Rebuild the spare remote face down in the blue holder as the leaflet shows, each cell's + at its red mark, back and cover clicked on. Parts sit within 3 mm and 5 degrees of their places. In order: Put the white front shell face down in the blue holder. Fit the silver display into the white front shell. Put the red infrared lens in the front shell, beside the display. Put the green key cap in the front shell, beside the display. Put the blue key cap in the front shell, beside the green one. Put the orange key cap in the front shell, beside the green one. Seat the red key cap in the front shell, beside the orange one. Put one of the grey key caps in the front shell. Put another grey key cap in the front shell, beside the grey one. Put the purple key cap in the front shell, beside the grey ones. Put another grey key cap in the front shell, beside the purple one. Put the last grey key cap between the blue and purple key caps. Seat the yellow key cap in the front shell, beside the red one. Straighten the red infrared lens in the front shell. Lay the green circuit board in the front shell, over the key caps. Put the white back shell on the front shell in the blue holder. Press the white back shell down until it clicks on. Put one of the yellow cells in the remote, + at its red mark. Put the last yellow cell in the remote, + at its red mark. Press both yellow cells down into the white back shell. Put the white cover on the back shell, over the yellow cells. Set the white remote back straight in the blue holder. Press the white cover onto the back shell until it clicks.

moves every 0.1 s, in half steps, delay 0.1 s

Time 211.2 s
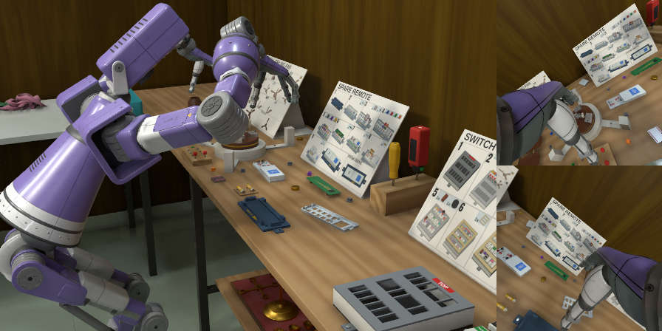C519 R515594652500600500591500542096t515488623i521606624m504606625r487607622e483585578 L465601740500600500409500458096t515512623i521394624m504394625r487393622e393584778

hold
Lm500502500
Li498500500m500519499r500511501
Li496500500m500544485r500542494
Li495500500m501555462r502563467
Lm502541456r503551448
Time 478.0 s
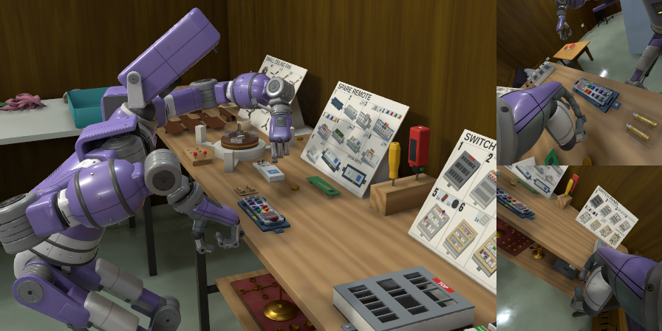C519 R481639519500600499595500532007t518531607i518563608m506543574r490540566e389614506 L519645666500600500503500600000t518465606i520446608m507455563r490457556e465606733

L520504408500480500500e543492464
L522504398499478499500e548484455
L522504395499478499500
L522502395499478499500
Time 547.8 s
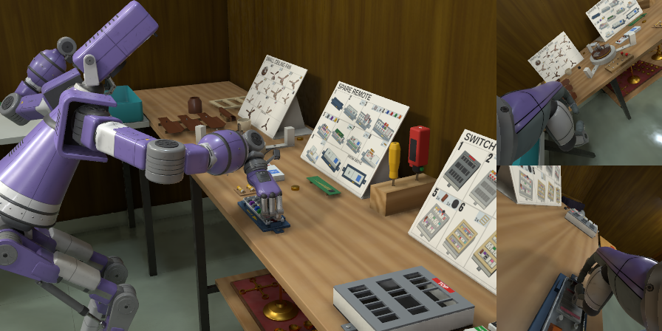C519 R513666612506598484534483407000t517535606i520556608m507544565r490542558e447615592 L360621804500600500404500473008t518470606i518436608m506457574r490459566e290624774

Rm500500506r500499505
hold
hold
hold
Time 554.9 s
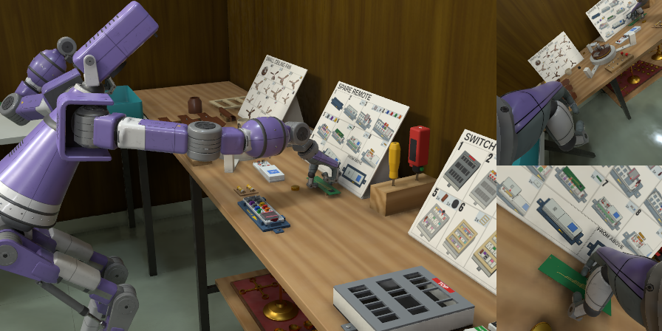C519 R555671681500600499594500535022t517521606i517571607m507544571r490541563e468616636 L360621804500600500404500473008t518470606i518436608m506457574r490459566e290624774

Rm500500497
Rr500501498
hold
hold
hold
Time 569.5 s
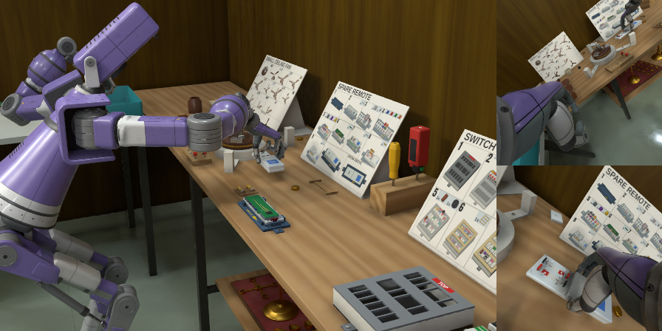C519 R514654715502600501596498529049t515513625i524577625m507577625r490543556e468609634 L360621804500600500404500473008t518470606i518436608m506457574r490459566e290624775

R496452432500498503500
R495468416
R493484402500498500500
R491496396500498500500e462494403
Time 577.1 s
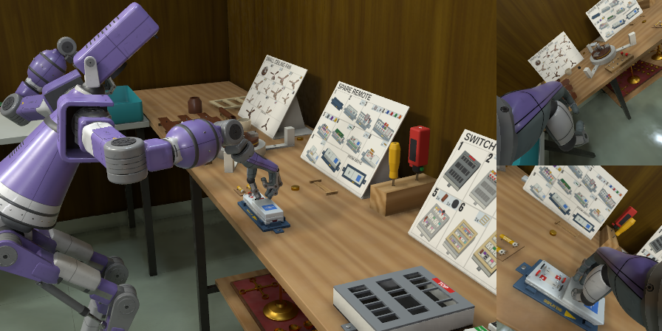C519 R507655633500600499594500535012t516535623i523562625m506563624r490540565e426608576 L360621804500600500404500473008t518470606i518436608m506457574r490459566e290624775

hold
hold
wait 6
R500502500
R501506499
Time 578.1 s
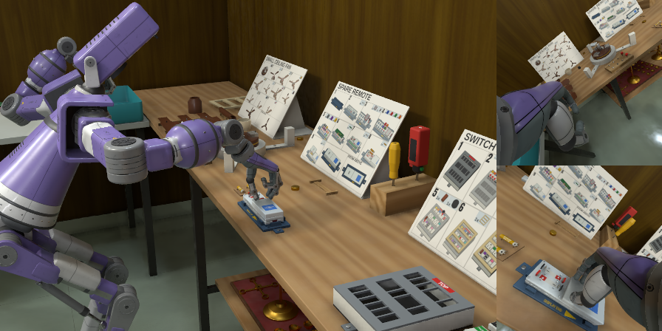C519 R507655633500600499594500535024t514527624i523566625m506567625r490540566e426608576 L360621804500600500404500473008t518470606i518436608m506457574r490459566e290624775

R500510497
R499514499
R499514499
R499518499t501500500
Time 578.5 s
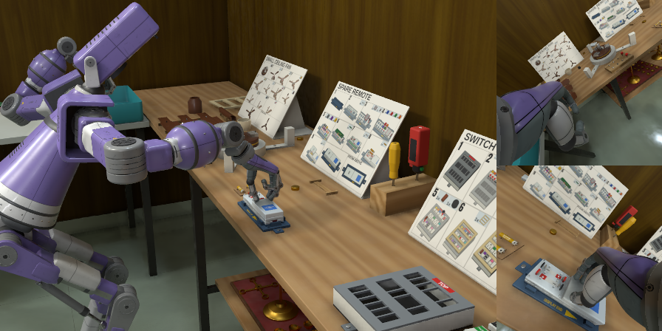C519 R507656633501600500594500535024t514527624i523566625m506567625r490540566e426608576 L360621804500600500404500473008t518470606i518436608m506457574r490459566e290624775

R500522500t501500500i501500500
R499526499
R499532499
R499532499
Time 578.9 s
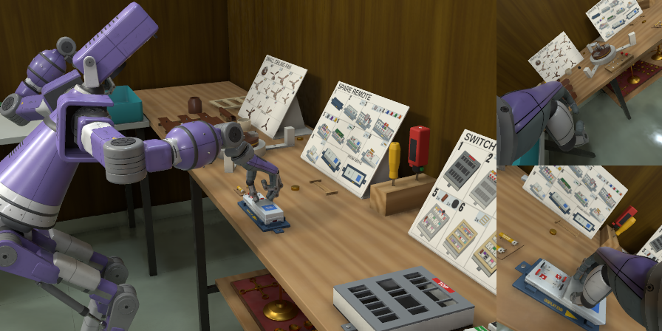C519 R507657633501600500594499535025t514527624i524566625m506566625r490540566e426608576 L360621804501600500404500473008t518470606i518436608m506457574r490459566e290624775

R499534499499500501500m500499500
Rt501506499i500497499m500497499r500500499
Rt502512498i499495499m500494498r500500497
Rt502517496i499492498m500493497
Rr500500497
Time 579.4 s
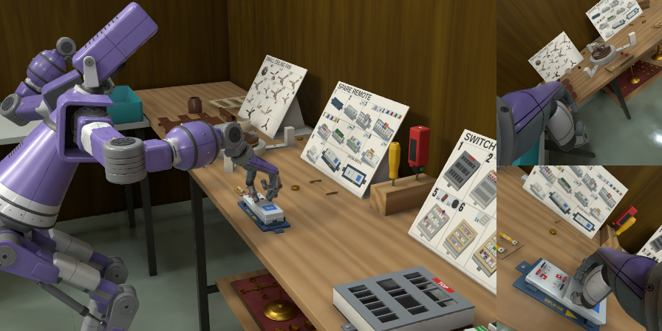C519 R506657633501600500594500535019t513528623i523563624m506561623r490541563e426608576 L360621804501600500404501473008t518470606i518436608m506457574r490459566e290624775

R501534499t503514497r500500497
Rt502508499i500501501m500501501
Rt502495502i501508502m500508503r500500505
R506528500t502494503
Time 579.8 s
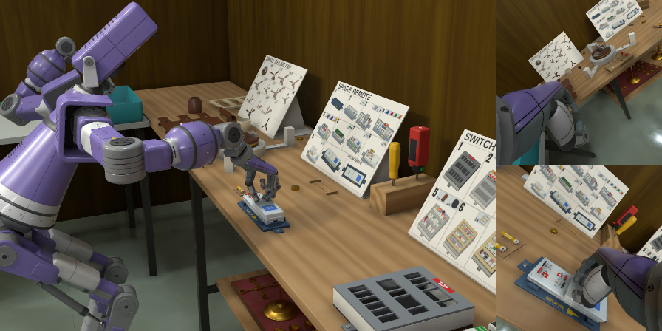C519 R506657633500600499594500535014t513531623i523559624m506561624r490540562e426608576 L360621804501600500404501473008t518470606i518436608m506457574r490459566e290624775

R504520499t503493503i501509502m500505502
R501504499i501508502m500503501
R500486497t503495502
R499468499t503494501
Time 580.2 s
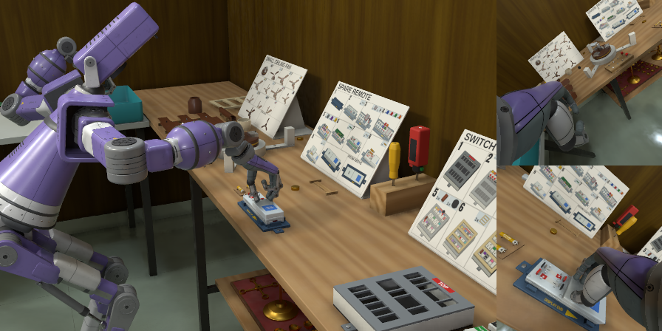C519 R507656633500600499594501535027t516526625i524568626m506567625r490541566e426608576 L360621804500600500404500473008t518470606i518436608m506457574r490459566e290624775

R494456500t500499500i499500500
R494468500t499502499i500498499m500499500
Ri500497499
Rt499502499
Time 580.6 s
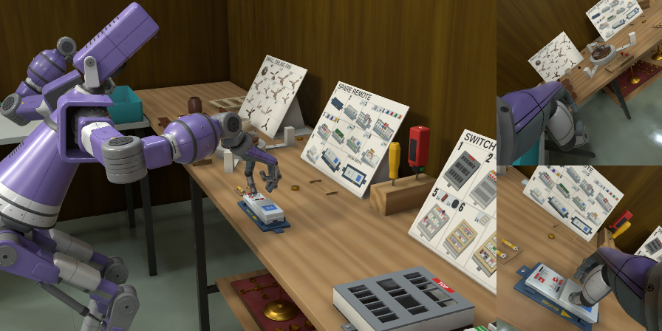C519 R506650632501600499594500535026t516526625i524567625m506566625r490541566e426608576 L360621804500600500404500473008t518470606i518436608m506457574r490459566e290624775

Ri500499500
hold
Rt500499500i500502501
R500500500t500491502i499511503m500492494
Rt499477502i497525502m499479476
Rt500468500i494532499m500478460
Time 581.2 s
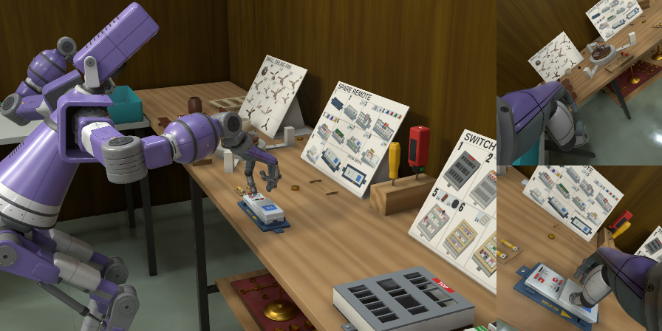C519 R506650632500600499594500535035t515517626i523579628m506556617r490541566e426608576 L360621804500600500404500473008t518470606i518436608m506457574r490459566e290624775

Rt500471497i495527496m500487460
Ri494515496m501498478
Rt500492498m501499491
Rm500501495
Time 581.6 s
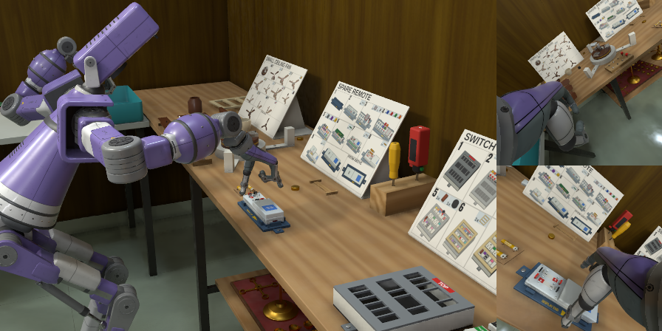C519 R506650633501600499594500535070t515489623i516606624m506543578r490541566e426607576 L360621804500600500404500473008t518470606i518436608m506457574r490459566e290624775

hold
R499498511499500501500t500505501i500495502
R495496531498500504500t500511501i500489502
R489494563498498510500t500512501i500489501
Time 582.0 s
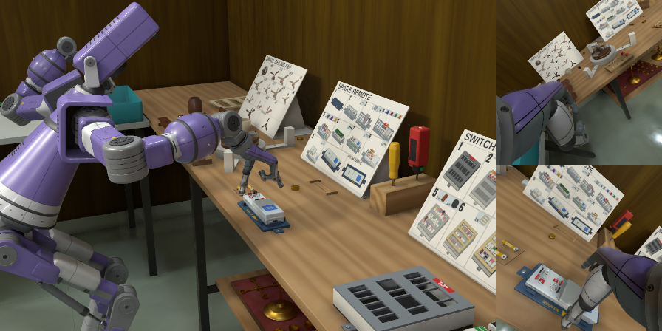C519 R506649635499600499594501535063t515494624i515600625m506544574r490541566e427608577 L360621804500600500404500473008t518470606i518436608m506457574r490459566e290624775

R484492597495496515500t500510499i500489498
R481498618493496519500t500510493i500489491
R481512624493496519500t500512486i500487484
R482536615495498515500t501511484i501489485e574508568
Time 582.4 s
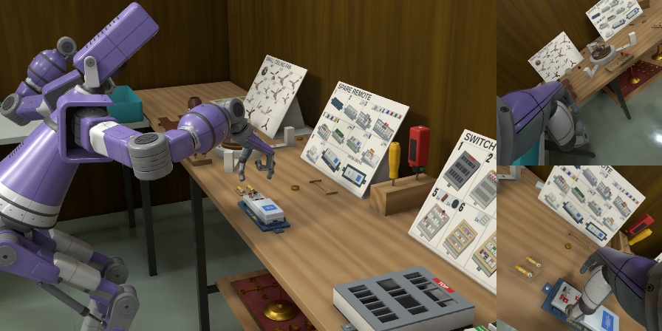C519 R502649657487599495592514537039t515509618i515582617m506544574r490541566e444609588 L360621804500600500404500473008t518470606i518436608m506457574r490459566e290624775

R482564601497498508500t501509488i501490491
R487568573498500504500t501511494i501490497
R488560550t501510498i501490499
R494538529t501511500i501495500
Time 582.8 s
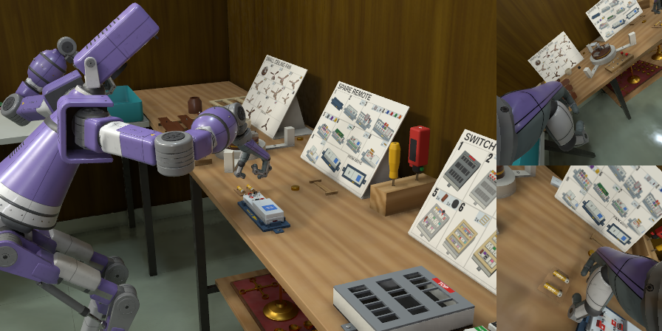C519 R499662674482598493591519537019t517522606i517570608m506544574r490541566e453613599 L360621804500600500404500473008t518470606i518436608m506457574r490459566e290624775

Ri501495500
R500504503i501495500
Rt500498500i500496500
Rt500499500
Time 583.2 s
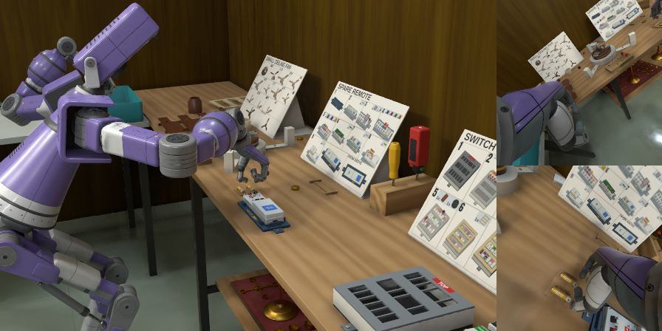C519 R498664675483598493591519537010t517529607i518564608m506544574r490541566e454614600 L360621804500600500404500473008t518470606i518436608m506457574r490459566e290624775

Rt500501500
Rt500501499i500497499r500500499
Rt500502500i500499500
R501504501t501504498i501496498m500500499
R501508504t500502500i500501500m500500501
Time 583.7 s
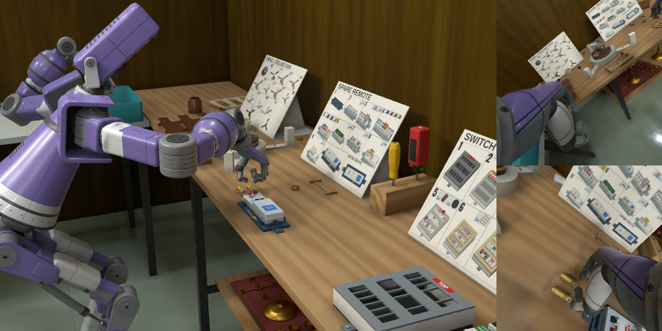C519 R498664675483598493591519537009t517530607i518563608m506544574r490541566e454614600 L360621804500600500404500473008t518470606i518436608m506457574r490459566e290624775

R502514509500498500500i500501500m500500501r500500501
R501516510t500499501
R501520510
R502522509
